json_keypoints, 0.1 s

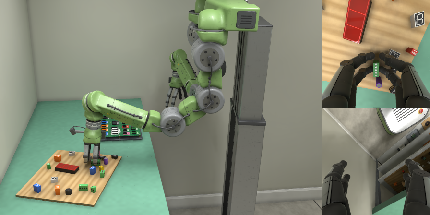R 190 -439 44, 0 0 -100, 50 87 0, 126, tips 18 -74 147, 18 74 147, -18 74 147, -18 -74 147. L 523 228 31, 10 1 -99, 8 -100 0, 8, tips 18 13 145, 18 -11 145, -18 -13 146, -18 14 146. Base. Camera 182 1585 805, 4 -93 -37, -100 -5 2
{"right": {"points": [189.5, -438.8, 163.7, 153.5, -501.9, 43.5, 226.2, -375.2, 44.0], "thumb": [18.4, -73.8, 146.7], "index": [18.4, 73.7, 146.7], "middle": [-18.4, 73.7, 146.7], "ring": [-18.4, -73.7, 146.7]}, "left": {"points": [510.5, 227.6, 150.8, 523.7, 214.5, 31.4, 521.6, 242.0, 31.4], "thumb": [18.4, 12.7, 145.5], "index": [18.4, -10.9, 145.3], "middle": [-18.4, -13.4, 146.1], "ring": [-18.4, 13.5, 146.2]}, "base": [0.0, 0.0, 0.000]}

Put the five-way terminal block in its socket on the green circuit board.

{"right": {"points": [189.7, -438.8, 163.8, 153.6, -501.9, 43.5, 226.4, -375.1, 44.0]}, "left": {"points": [510.8, 226.5, 162.1, 523.8, 217.3, 42.8, 522.2, 237.2, 42.7], "thumb": [18.4, 6.6, 143.0], "index": [18.4, -1.5, 140.9], "middle": [-18.4, -1.9, 141.3], "ring": [-18.4, 2.0, 141.3]}, "base": [0.0, -0.1, 0.000]}
